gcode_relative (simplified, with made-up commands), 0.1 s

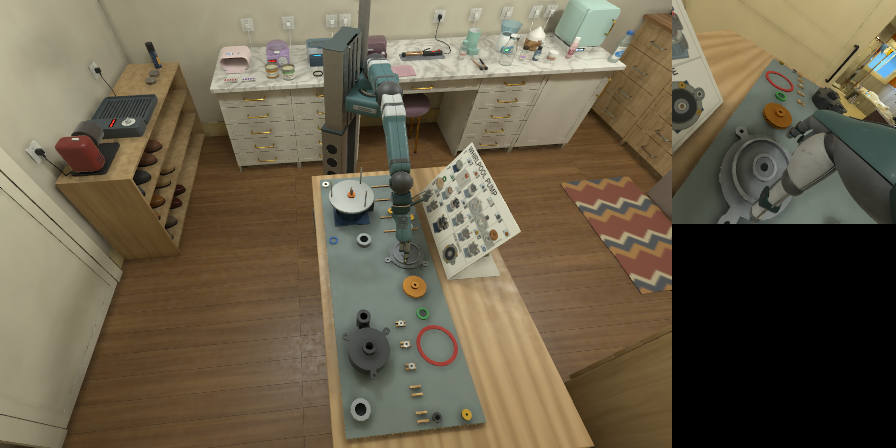R 426 -704 942, 17 4 -99, 22 -97 0, 72, tips 15 -12 123, 15 105 124, 6 44 74. Base. Camera 455 -1424 1921, -24 58 -78, 93 38 0

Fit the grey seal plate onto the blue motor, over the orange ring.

G91 G1 X1.9 Y0.9 Z-4.1
